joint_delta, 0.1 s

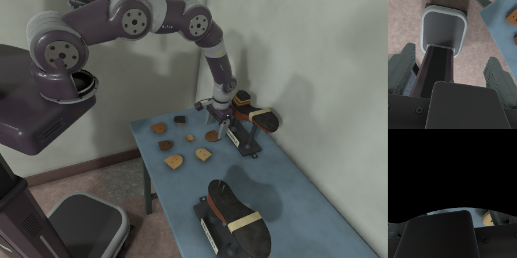R joints 40 72 15 65 1 28 -3, 421 -491 48, 0 1 -100, -61 -79 -1, 79. L joints -38 21 0 113 0 46 38, 349 -34 372, 0 0 -100, 0 -100 0, 94. Torso joints 811. Base. Camera -311 -615 730, 70 20 -69, 36 -93 9

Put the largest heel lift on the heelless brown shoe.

R500508499493500500500500 B500500500
